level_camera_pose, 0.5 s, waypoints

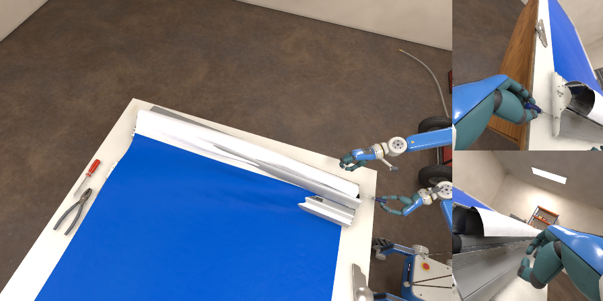R 535 1094 588, -54 81 -24, -84 -54 7, 2, tips 18 34 106, 18 60 108, 7 43 74. L 698 1137 464, -89 21 41, 22 -60 77, 8, tips 15 -36 125, 24 -59 125, 7 -57 125. Base. Camera 1161, 3 85 52, 100 -4 0
R634774397446581476416446507002t500500500i500500500m500500500 L674784366411521541522440577008t500500500i500500500m500500500 B500500500

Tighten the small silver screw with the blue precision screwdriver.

R634773397t500499500 L674784365414515548494402521000t502494499i498504499m500501500
